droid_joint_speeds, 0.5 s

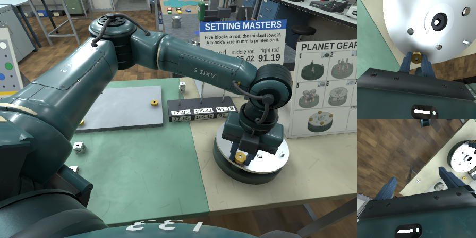R joints -16 134 39 100 -46 96 -147, 382 -291 335, 0 0 -100, 0 100 0, 110. L joints 97 22 -98 108 -86 83 91, 392 33 78, 1 -1 -100, 11 -99 1, 26. Torso joints 371. Base. Head 30 43. Camera 100 42 444, 63 37 -69, 51 -86 0

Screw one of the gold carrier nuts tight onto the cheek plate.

[0.00, 0.00, 0.00, 0.00, 0.00, 0.00, 0.00, 0.00, -0.03, 0.00, 0.03, -0.01, -0.01, 0.03, -1.96, 0.84, 0.001, 0.000, 0.000, 0.000, 0.00, 0.00]
